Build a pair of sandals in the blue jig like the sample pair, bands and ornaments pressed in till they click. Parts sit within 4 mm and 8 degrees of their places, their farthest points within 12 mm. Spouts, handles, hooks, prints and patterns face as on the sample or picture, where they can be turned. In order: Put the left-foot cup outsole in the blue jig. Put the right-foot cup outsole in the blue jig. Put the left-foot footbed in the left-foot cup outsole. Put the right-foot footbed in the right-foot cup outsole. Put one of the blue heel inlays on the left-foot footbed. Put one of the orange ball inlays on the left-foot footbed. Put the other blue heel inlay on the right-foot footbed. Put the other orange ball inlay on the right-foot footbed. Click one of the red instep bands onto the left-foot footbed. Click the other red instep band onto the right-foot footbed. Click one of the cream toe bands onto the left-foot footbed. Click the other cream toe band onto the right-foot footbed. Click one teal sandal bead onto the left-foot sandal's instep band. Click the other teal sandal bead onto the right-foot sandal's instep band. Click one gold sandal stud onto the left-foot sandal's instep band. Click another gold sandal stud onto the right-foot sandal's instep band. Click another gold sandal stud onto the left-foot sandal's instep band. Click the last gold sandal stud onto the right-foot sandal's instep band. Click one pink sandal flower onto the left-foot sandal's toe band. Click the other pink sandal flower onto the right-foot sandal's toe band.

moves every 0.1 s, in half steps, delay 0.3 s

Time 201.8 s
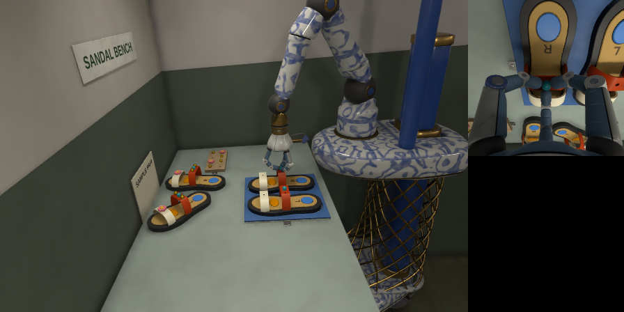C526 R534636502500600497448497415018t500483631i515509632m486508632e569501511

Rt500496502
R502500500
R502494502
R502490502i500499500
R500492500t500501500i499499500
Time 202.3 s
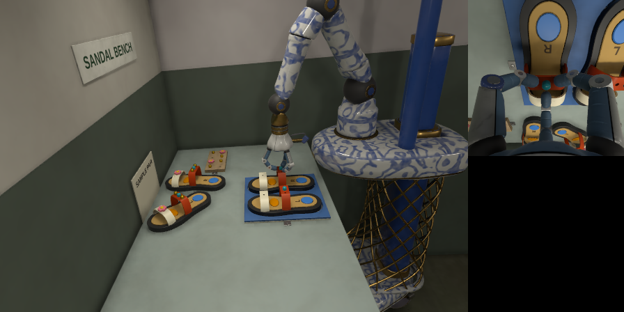C526 R534636502500600497448497415027t500479632i519511632m482511633e569501511

Rt500503499
hold
Ri499500500
hold
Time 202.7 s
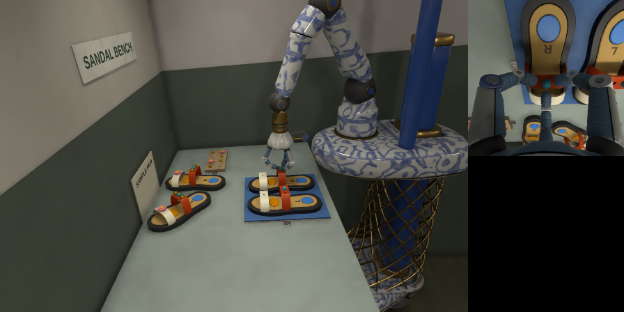C526 R534635502500600497448497415029t500477633i519511633m482511633e571500511

R500496500
R497492504m501500500
R483480521t500501500i499499500
R463472541
R446480564
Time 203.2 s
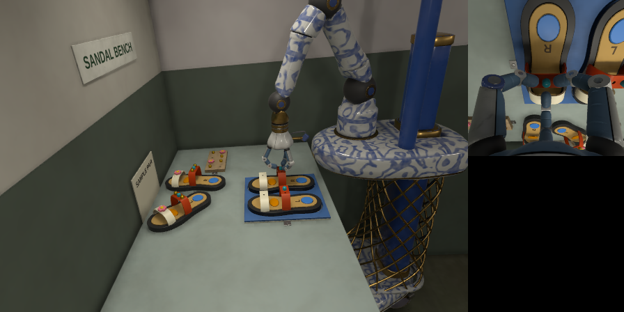C526 R534634502500600497448497415027t500479633i518511633m482511633e571500511

R433494576
R428504582502502500500
R428508582
R428508582
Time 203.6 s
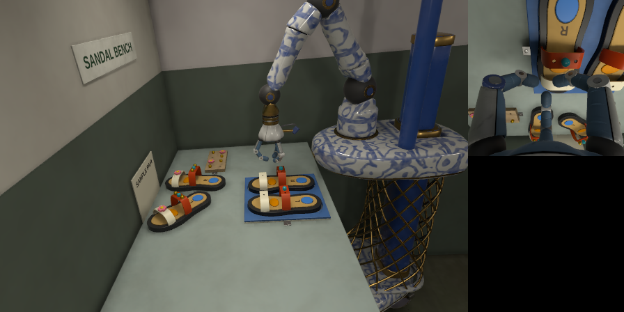C526 R527630510500600497448497415025t500479633i518510633m483511633e571499516

R426508583
R428508582502500502500e453534528
R428508582e455536528
R428508580502502502500
